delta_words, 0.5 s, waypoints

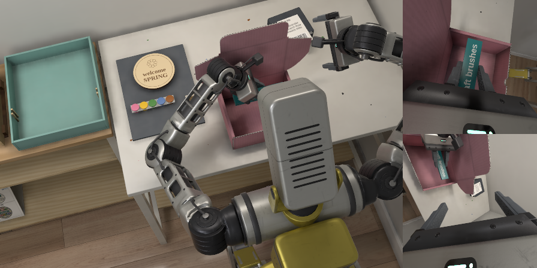R 244 1078 773, -30 78 55, -22 -62 76, 110. L 100 1329 781, 58 80 14, 24 0 -97, 34. Base. Camera 1446, -6 90 44, 100 6 0

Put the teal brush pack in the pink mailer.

R right 0 L left 1 down 42 away 2 close 10 B500500500
